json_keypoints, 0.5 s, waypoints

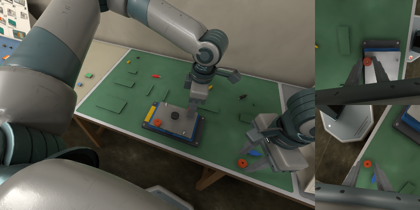R 382 -137 45, 0 0 -100, 87 49 0, 43. L 472 83 55, 0 0 -100, -97 -26 0, 33. Base. Camera 121 36 513, 54 30 -79, 48 -88 0
{"right": {"points": [382.2, -136.5, 165.0, 354.6, -152.1, 45.1, 409.2, -121.2, 44.9]}, "left": {"points": [472.5, 83.0, 174.9, 446.9, 76.2, 54.9, 497.9, 89.9, 54.8]}, "base": [0.0, 0.0, 0.000]}

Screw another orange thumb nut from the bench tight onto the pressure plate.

{"right": {"points": [382.5, -136.9, 165.2, 354.9, -152.5, 45.3, 409.5, -121.6, 45.1]}, "left": {"points": [486.1, 83.3, 206.9, 459.8, 65.5, 87.0, 511.6, 101.0, 86.8]}, "base": [0.0, -0.5, 0.000]}
